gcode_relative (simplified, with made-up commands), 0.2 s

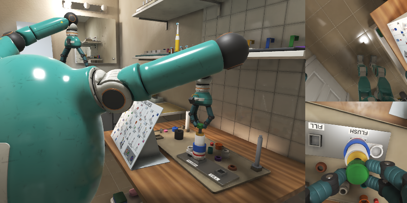R 338 -504 193, -1 -2 -100, 59 80 -2, 21, tips 0 -19 145, 12 20 147, -12 18 146. L 492 193 442, 0 0 -100, 0 -100 0, 126, tips 0 75 145, 12 -74 147, -12 -74 147. Base. Camera -503 -444 463, 96 18 -21, 19 -98 1

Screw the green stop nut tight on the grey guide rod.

T1 G91 G1 X-0.8 Y0.3 Z-0.2 A-0.1 B-0.4 C-24.4 S6.1
